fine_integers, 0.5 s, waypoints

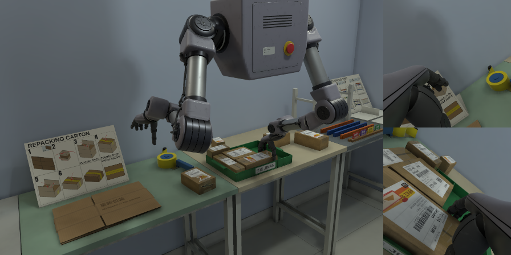R 259 -292 886, 0 -1 -100, 100 0 0, 81, tips 14 1 124, 25 97 125, 5 97 125, -15 97 122, -37 90 108. L 329 320 1121, 31 0 -95, -95 0 -31, 96, tips 15 12 123, 26 -105 124, 5 -106 125, -16 -106 122, -40 -102 103. Base. Camera -838 739 1548, 84 -45 -32, -49 -87 -6
25903,-29182,88610,22188,22084,-76,8057,1443,121,12438,2505,9651,12542,500,9704,12518,-1528,9714,12165,-3718,9038,10805,32908,32014,112136,-20511,20513,-3228,9600,1502,1199,12308,2592,-10545,12443,500,-10622,12529,-1612,-10634,12168,-3973,-10203,10318,0,0,0

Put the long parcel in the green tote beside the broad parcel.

25878,-29158,88616,22195,22079,-61,8557,1428,-181,12502,2525,9961,12531,500,9966,12540,-1540,10042,12154,-3702,9114,10823,32902,32032,112142,-20510,20515,-3226,9600,1500,1195,12309,2592,-10541,12444,500,-10617,12531,-1612,-10633,12168,-3972,-10201,10319,-2,2,0
